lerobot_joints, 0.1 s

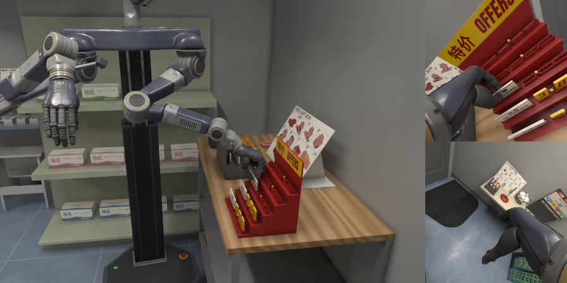R joints 43 81 -59 101 57 -97 44, 532 -193 414, 0 0 -100, 100 0 0, 96, tips 15 -12 123, 21 106 124, 4 106 125, -13 107 122, -28 104 102. L joints -52 64 122 110 -66 -29 17, 354 398 129, 1 13 -99, -18 -97 -13, 5, tips 15 -35 124, 24 -55 125, 6 -54 125, -10 -43 56, -22 -42 50. Torso joints 701. Base. Camera 1415 -48 700, -91 24 -35, 25 97 1
{"right_j1.pos": 43.3, "right_j2.pos": 80.7, "right_j3.pos": -59.1, "right_j4.pos": 101.0, "right_j5.pos": 56.6, "right_j6.pos": -97.0, "right_j7.pos": 43.8, "right_grip.pos": 100, "right_thumb_x.pos": 14.9, "right_thumb_y.pos": -12.0, "right_thumb_z.pos": 123.1, "right_index_x.pos": 21.1, "right_index_y.pos": 105.6, "right_index_z.pos": 124.2, "right_middle_x.pos": 3.9, "right_middle_y.pos": 106.3, "right_middle_z.pos": 125.3, "right_ring_x.pos": -12.6, "right_ring_y.pos": 106.7, "right_ring_z.pos": 121.6, "right_little_x.pos": -28.1, "right_little_y.pos": 104.4, "right_little_z.pos": 102.2, "left_j1.pos": -51.8, "left_j2.pos": 63.8, "left_j3.pos": 121.9, "left_j4.pos": 109.5, "left_j5.pos": -66.5, "left_j6.pos": -29.1, "left_j7.pos": 17.4, "left_grip.pos": 5, "left_thumb_x.pos": 15.2, "left_thumb_y.pos": -35.2, "left_thumb_z.pos": 124.4, "left_index_x.pos": 23.5, "left_index_y.pos": -55.5, "left_index_z.pos": 125.4, "left_middle_x.pos": 6.1, "left_middle_y.pos": -54.4, "left_middle_z.pos": 125.2, "left_ring_x.pos": -10.1, "left_ring_y.pos": -42.6, "left_ring_z.pos": 55.9, "left_little_x.pos": -21.8, "left_little_y.pos": -42.0, "left_little_z.pos": 50.5, "t1.pos": 701.2, "forward.pos": 0.0, "left.pos": 0.0, "turn_left.pos": 0.0}

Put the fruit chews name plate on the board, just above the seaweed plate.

{"right_j1.pos": 43.3, "right_j2.pos": 80.7, "right_j3.pos": -59.1, "right_j4.pos": 101.1, "right_j5.pos": 56.6, "right_j6.pos": -97.0, "right_j7.pos": 43.8, "right_grip.pos": 100, "right_thumb_x.pos": 14.9, "right_thumb_y.pos": -12.0, "right_thumb_z.pos": 123.1, "right_index_x.pos": 21.1, "right_index_y.pos": 105.6, "right_index_z.pos": 124.3, "right_middle_x.pos": 3.9, "right_middle_y.pos": 106.3, "right_middle_z.pos": 125.3, "right_ring_x.pos": -12.6, "right_ring_y.pos": 106.7, "right_ring_z.pos": 121.6, "right_little_x.pos": -28.2, "right_little_y.pos": 104.3, "right_little_z.pos": 102.2, "left_j1.pos": -52.0, "left_j2.pos": 64.0, "left_j3.pos": 121.7, "left_j4.pos": 110.1, "left_j5.pos": -66.3, "left_j6.pos": -29.4, "left_j7.pos": 17.0, "left_grip.pos": 12, "left_thumb_x.pos": 15.2, "left_thumb_y.pos": -32.9, "left_thumb_z.pos": 124.4, "left_index_x.pos": 23.6, "left_index_y.pos": -59.5, "left_index_z.pos": 125.4, "left_middle_x.pos": 6.1, "left_middle_y.pos": -58.4, "left_middle_z.pos": 125.1, "left_ring_x.pos": -10.6, "left_ring_y.pos": -42.1, "left_ring_z.pos": 56.6, "left_little_x.pos": -21.4, "left_little_y.pos": -42.0, "left_little_z.pos": 50.4, "t1.pos": 701.2, "forward.pos": 0.0, "left.pos": 0.1, "turn_left.pos": 0.0}
